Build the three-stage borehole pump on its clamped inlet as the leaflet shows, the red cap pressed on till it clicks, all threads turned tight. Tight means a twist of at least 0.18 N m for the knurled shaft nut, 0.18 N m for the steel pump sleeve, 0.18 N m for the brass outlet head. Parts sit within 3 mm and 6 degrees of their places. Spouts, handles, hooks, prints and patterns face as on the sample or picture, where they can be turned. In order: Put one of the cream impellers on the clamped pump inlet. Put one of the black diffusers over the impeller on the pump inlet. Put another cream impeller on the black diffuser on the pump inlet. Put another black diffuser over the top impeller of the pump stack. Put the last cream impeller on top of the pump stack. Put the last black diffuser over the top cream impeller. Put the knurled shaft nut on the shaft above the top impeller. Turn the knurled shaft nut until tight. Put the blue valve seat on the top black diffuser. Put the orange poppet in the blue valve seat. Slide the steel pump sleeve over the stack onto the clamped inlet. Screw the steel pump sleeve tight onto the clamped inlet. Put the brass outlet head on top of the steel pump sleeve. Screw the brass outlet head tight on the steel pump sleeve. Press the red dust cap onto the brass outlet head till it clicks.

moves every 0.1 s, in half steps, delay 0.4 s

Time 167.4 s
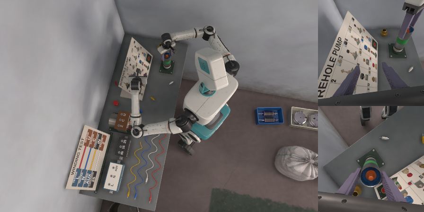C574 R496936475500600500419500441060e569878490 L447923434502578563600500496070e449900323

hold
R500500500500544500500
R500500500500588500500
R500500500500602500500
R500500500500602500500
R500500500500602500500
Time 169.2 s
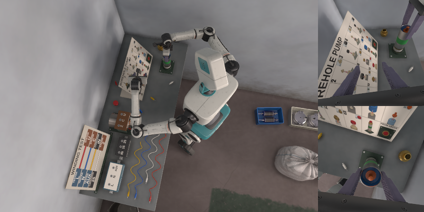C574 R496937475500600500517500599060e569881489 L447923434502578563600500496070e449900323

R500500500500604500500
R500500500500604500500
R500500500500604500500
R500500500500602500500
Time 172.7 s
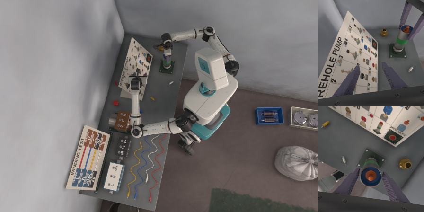C574 R496937475500600500474500597072e569881489 L447923434502578563600500496070e449900323

R500500500500396500500
R500500500500396500500
R500500500500396500500
R500500500500402500485
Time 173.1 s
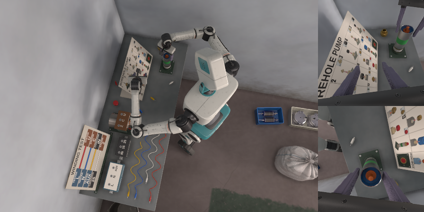C574 R496937475500600500413500550072e569880490 L447923434502578563600500496070e449900323

R500498500500428500500
R500498500500458500500
R500500500500480500500
hold
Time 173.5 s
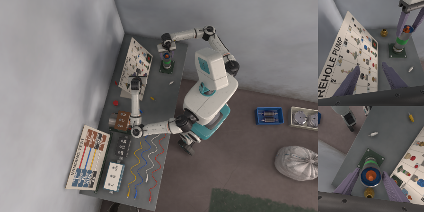C574 R496937475500600500404500472072e569879490 L447923434502578563600500496070e449900323

hold
hold
R500500500500500500494
hold
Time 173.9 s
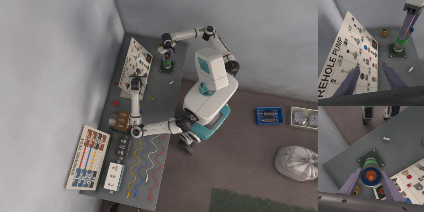C574 R496937475500600500421500439060e569878490 L447923434502578563600500496070e449900323

hold
R500500500500544500500
R500500500500588500500
R500500500500602500500
R500500500500604500500
R500500500500604500500
R500500500500598500500
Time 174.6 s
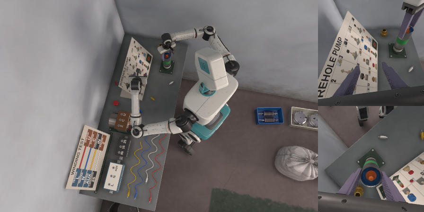C574 R496937475500600500409500458061e569879490 L447923434502578563600500496070e449900323

R500500500500574500500
R500500500500548500500
R500500500500536500500
R500500500500534500500
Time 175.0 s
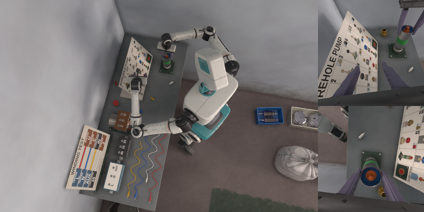C574 R496937475500600500406500535061e569879490 L447923434502578563600500496070e449900323

R500500500500534500500
R500500500500534500500
R500500500500534500500
R500500500500534500500
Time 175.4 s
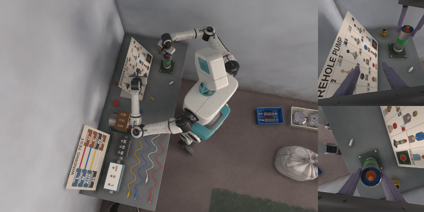C574 R496937475500600500426500567061e569880490 L447923434502578563600500496070e449900323

R500500500500534500500
R500500500500534500500
R500500500500534500500
R500500500500538500500
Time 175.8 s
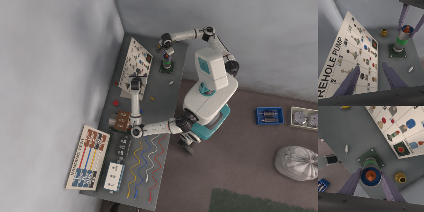C574 R496937475500600500446500584061e569880490 L447923434502578563600500496070e449900323

R500500500500562500500
R500500500500488500500
hold
hold
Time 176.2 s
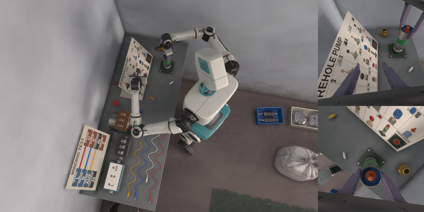C574 R496937475500600500470500596061e569881489 L447923434502578563600500496070e449900323

hold
hold
R500500500500518500500
R500500500500536500500
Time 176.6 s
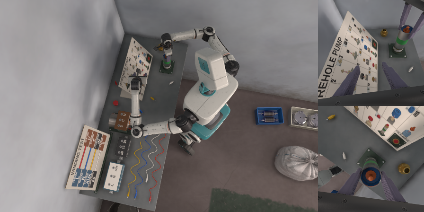C574 R496937475500600500469500595061e569881489 L447923434502578563600500496070e449900323

R500500500500540500500
R500500500500540500500
R500500500500540500500
R500500500500540500500
R500500500500540500500
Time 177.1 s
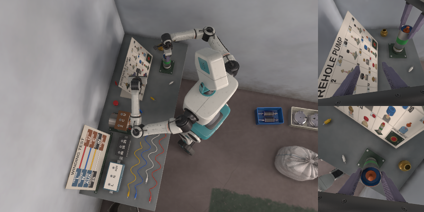C574 R496937475500600500482500598061e568881489 L447923434502578563600500496070e449900323

R500500500500538500500
R500500500500524500500
hold
hold
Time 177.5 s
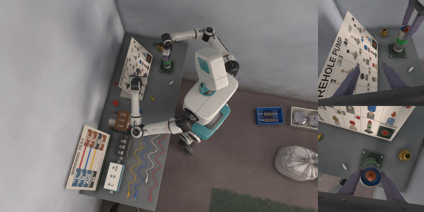C574 R496937475500600500513500599061e568881489 L447923434502578563600500496070e449900323

R500500500500498500518
hold
R500498500500500500500
hold
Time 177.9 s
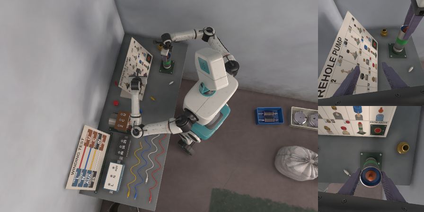C574 R496937475500600500531500595061e568881489 L447923434502578563600500496070e449900323

hold
hold
R500500500500500500478
hold
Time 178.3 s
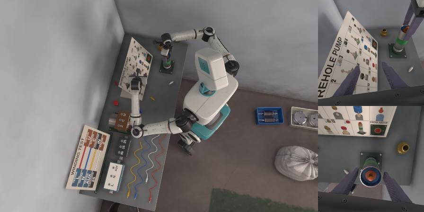C574 R496937475500600500531500595079e568881489 L447923434502578563600500496070e449900323

hold
hold
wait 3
R500500500500500500494
hold
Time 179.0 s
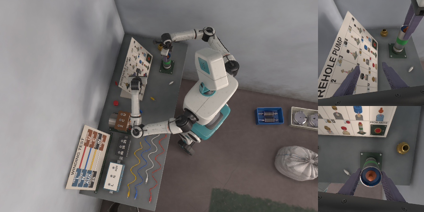C574 R496937475500600500531500595061e568881489 L447923434502578563600500496070e449900323

hold
R500500500500540500500
R500500500500582500500
R500500500500594500500
R500500500500594500500
R500500500500596500500
R500500500500596500500
R500500500500596500500
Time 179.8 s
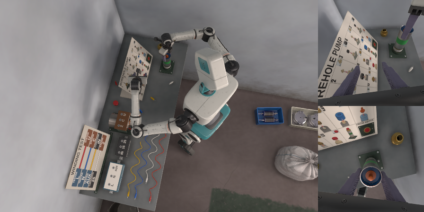C574 R496937475500600500565500576061e568882489 L447923434502578563600500496070e449900323

R498500499500596500500
R498500499500596500500
R498500499500596500500
R498500499500596500500
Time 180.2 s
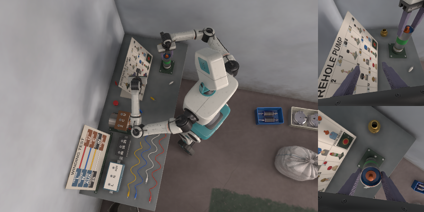C574 R496937475500600500599500513061e568883489 L447923434502578563600500496070e449900323

R498500499500590500512
R498500499500568500500
R498500499500542500500
R498500499500520500500
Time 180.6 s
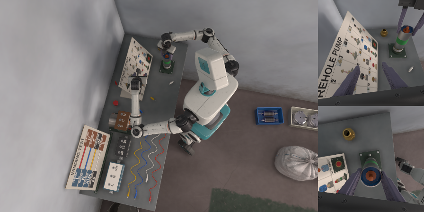C574 R496937475500600500582500443061e568884489 L447923434502578563600500496070e449900323

hold
hold
hold
hold
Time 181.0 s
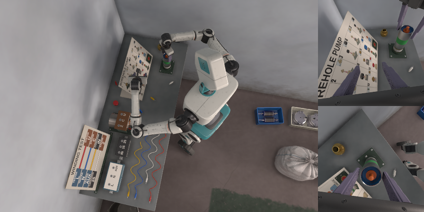C574 R496937475500600500549500413073e568886488 L447923434502578563600500496070e449900323

R500500500500454500500
R500500500500410500500
R500500500500396500500
R502500501500394500500
R502500501500392500500
R500500500500392500500
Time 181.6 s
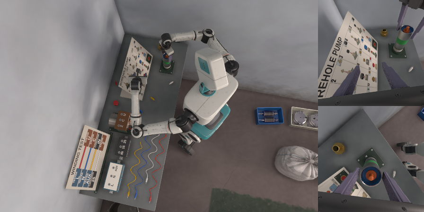C574 R496937475500600500560500420073e568885488 L447923434502578563600500496070e449900323

R500500500500394500500
R500500500500394500500
R500500500499394502500
R499500502499394502500
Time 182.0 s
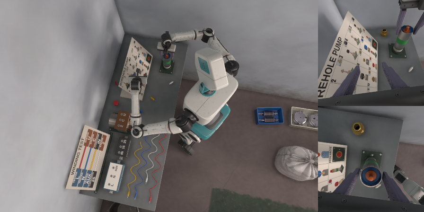C574 R496937475500600500599500489073e568884489 L447923434502578563600500496070e449900323

R500500500500394500500
R500500500500394500500
R498500499500394500500
R500500500500394500500
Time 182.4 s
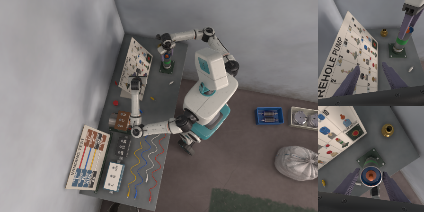C574 R496937475500600500577500564073e568882489 L447923434502578563600500496070e449900323

R500500500500392500500
R500500500500392500500
R500500500500394500500
R500500500500394500500
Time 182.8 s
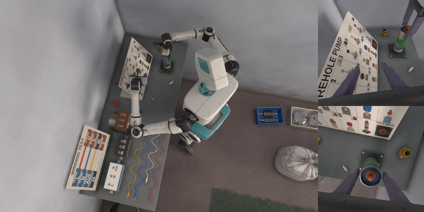C574 R496937475500600500506500600073e568881489 L447923434502578563600500496070e449900323

R500500500500394500500
R500500500500394500500
R500500500500394500500
R500500500500394500500
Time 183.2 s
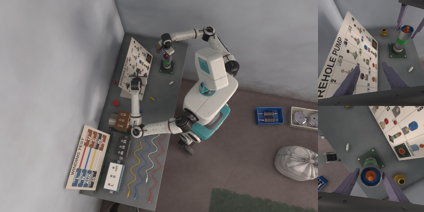C574 R496937475500600500431500573073e569880490 L447923434502578563600500496070e449900323

R500500500500394500500
R500500500500398500484
R500500500500426500500
R500498500500456500500
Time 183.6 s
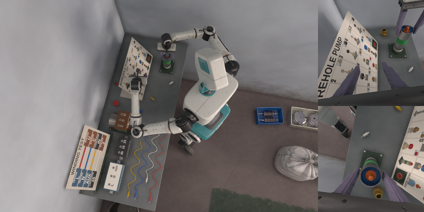C574 R496937475500600500400500500073e569879490 L447923434502578563600500496070e449900323

R500498500500480500500
hold
hold
R500500500500500500500
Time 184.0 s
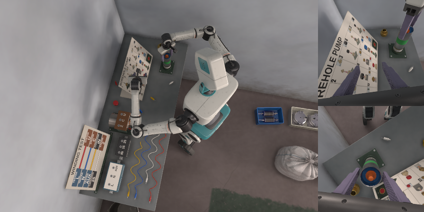C574 R496937475500600500424500435073e569879490 L447923434502578563600500496070e449900323

R500500500500500500495
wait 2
R500500500500542500500
R500500500500584500500
R500500500500598500500
R500500500500600500500
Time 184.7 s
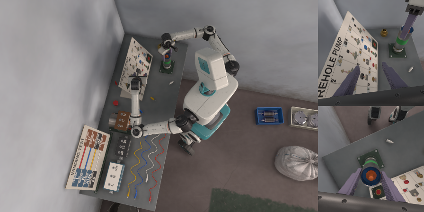C574 R496937475500600500430500428060e569878490 L447923434502578563600500496070e449900323

R500500500500600500500
R500500500500600500500
R500500500500600500500
R500500500500596500500
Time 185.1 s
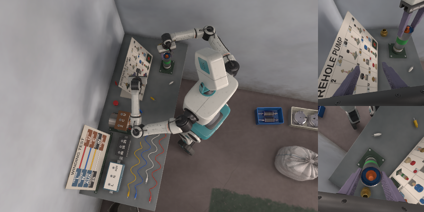C574 R496937475500600500402500480060e569879490 L447923434502578563600500496070e449900323

R500500500500576500500
R500500500500556500500
R500500500500548500500
R500500500500544500500
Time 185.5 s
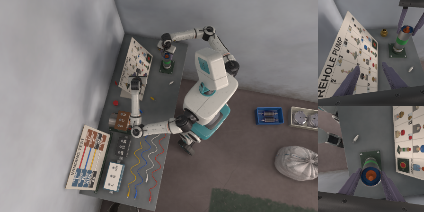C574 R496937475500600500415500553060e569880490 L447923434502578563600500496070e449900323

R500500500500534500500
R500500500500522500500
R500500500500516500500
R500500500500514500500
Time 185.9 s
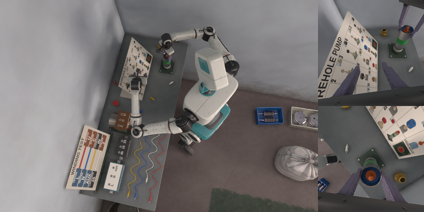C574 R496937475500600500446500584060e569880490 L447923434502578563600500496070e449900323

R500500500500514500500
R500500500500518500500
R500500500500530500500
R500500500500540500500
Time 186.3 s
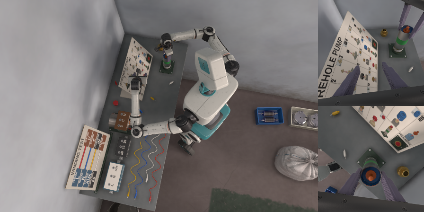C574 R496937475500600500462500592060e569880489 L447923434502578563600500496070e449900323

R500500500500544500500
R500500500500546500500
R500500500500548500500
R500500500500546500500
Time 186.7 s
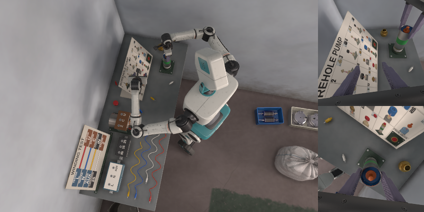C574 R496937475500600500480500598060e568881489 L447923434502578563600500496070e449900323

R500500500500546500500
R500500500500546500500
R500500500500546500500
R500500500500544500500
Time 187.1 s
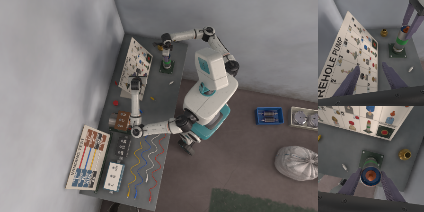C574 R496937475500600500516500599060e568881489 L447923434502578563600500496070e449900323

R500500500500534500500
R500500500500522500500
R500500500500516500500
R500500500500514500500
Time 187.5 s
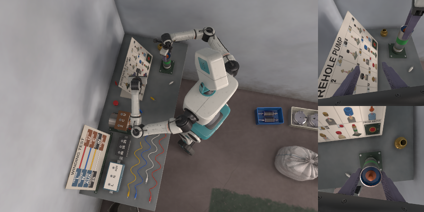C574 R496937475500600500549500587060e568882489 L447923434502578563600500496070e449900323

R500500500500514500500
R500500500500518500500
R500500500500530500500
R500500500500538500500
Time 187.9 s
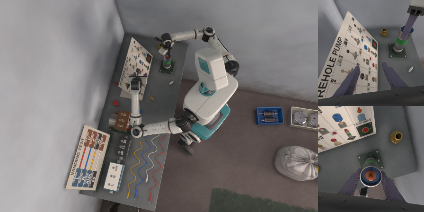C574 R496937475500600500563500578060e568882489 L447923434502578563600500496070e449900323

R500500500500532500500
R500500500500522500500
R500500500500516500500
R500500500500514500500
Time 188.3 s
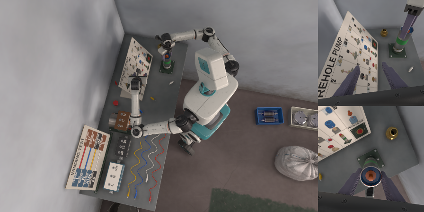C574 R496937475500600500577500564060e568882489 L447923434502578563600500496070e449900323

R500500500500516500500
R500500500500518500500
R500500500500528500500
R500500500500540500500
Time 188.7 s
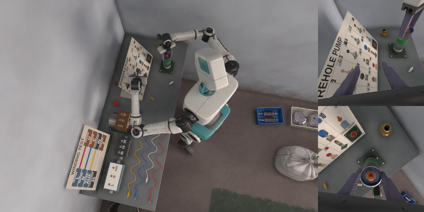C574 R496937475500600500586500550060e568883489 L447923434502578563600500496070e449900323

R500500500500546500500
R500500500500546500500
R500500500500546500500
R500500500500546500500
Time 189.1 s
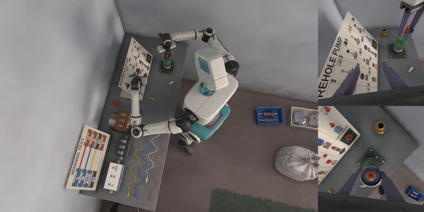C574 R496937475500600500594500533060e568883489 L447923434502578563600500496070e449900323

R500500500500546500500
R500500500500546500500
R500500500500546500500
R500500500500546500500
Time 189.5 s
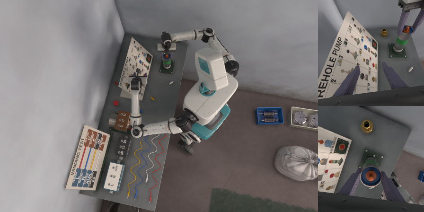C574 R496937475500600500600500498060e568884489 L447923434502578563600500496070e449900323

R500500500500546500500
R500500500500548500500
R500500500500548500500
R500500500500542500500
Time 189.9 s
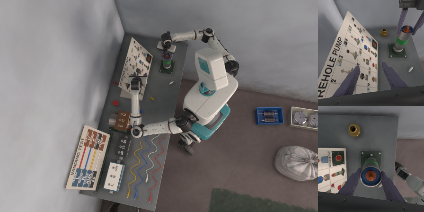C574 R496937475500600500593500463060e568884489 L447923434502578563600500496070e449900323

R500500500500526500500
hold
hold
R500500500500500500512
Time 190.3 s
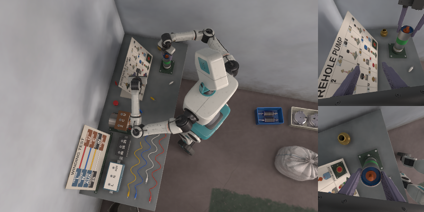C574 R496937475500600500574500433060e568885489 L447923434502578563600500496070e449900323

hold
hold
hold
hold
hold
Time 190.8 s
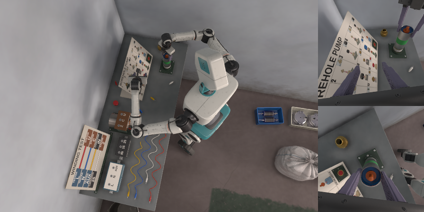C574 R496937475500600500569500427060e568885489 L447923434502578563600500496070e449900323

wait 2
R500500500500456500500
R500500500500414500500
R500498500500400500500
R500500500500400500500
R500500500500400500500
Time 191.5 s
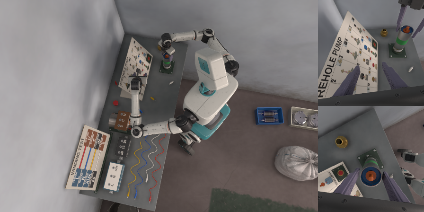C574 R496937475500600500569500427072e568885489 L447923434502578563600500496070e449900323

R500500500500400500500
R500500500500398500500
R500500500500398500500
R499500502499400502500
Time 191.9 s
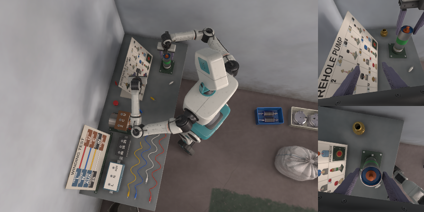C574 R496937475500600500599500489072e568884489 L447923434502578563600500496070e449900323

R500500500499400502500
R500500500500398500500
R500500500500398500500
R498500499500400500500
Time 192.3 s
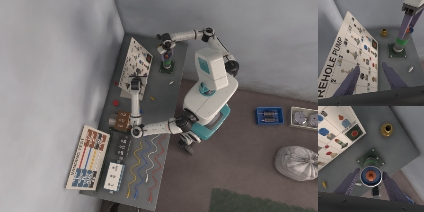C574 R496937475501600500578499562072e568882489 L447923434502578563600500496070e449900323

R500500500500400500500
R500500500500400500500
R500500500500400500500
R500500500500398500500
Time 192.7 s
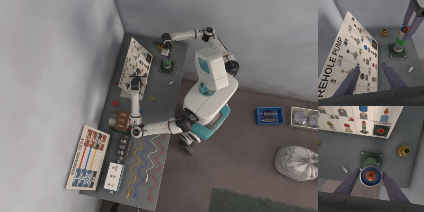C574 R496937475500600500513500599072e568881489 L447923434502578563600500496070e449900323

R500500500500398500500
R500500500500400500500
R500500500500400500500
R500500500500398500500
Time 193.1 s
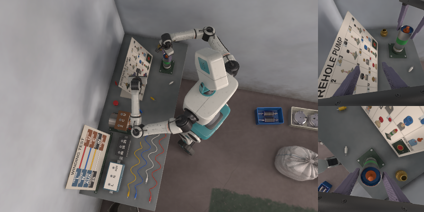C574 R496937475500600500441500580072e568880489 L447923434502578563600500496070e449900323

R500500500500398500500
R500500500500400500500
R500500500500406500485
R500500500500428500500
